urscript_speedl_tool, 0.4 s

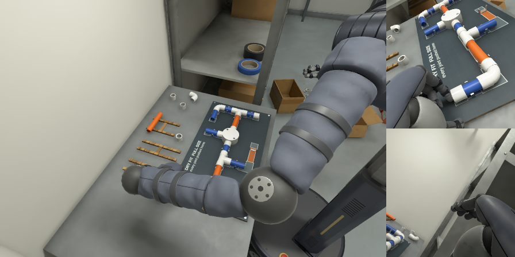R 464 549 736, -86 50 11, -50 -86 6, 96, tips 15 -12 123, 21 106 124, 4 106 125, -13 107 122, -28 104 102. L -48 668 354, 23 97 -9, -36 0 -93, 17, tips 15 -24 124, 14 -69 126, 7 -43 74, -10 -40 66, -22 -39 59. Camera 700, -1 73 68, 100 1 0

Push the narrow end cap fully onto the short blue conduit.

speedl(in_tool([0.000, 0.000, 0.000, 0.00, 0.00, 0.00]), a=5) # right
rq_move(0) # right
set_thumb([0.000, 0.000, 0.000]) # right
set_index([0.000, 0.000, 0.000]) # right
set_middle([0.000, 0.000, 0.000]) # right
set_ring([0.000, 0.000, 0.000]) # right
set_little([0.000, 0.000, 0.000]) # right
speedl(in_tool([-0.035, 0.001, -0.012, 0.00, 0.00, 0.00]), a=5) # left
rq_move(209) # left
set_thumb([0.000, 0.000, 0.000]) # left
set_index([0.002, -0.003, 0.001]) # left
set_middle([0.000, 0.000, 0.000]) # left
set_ring([0.000, 0.000, 0.000]) # left
set_little([0.000, 0.000, 0.000]) # left
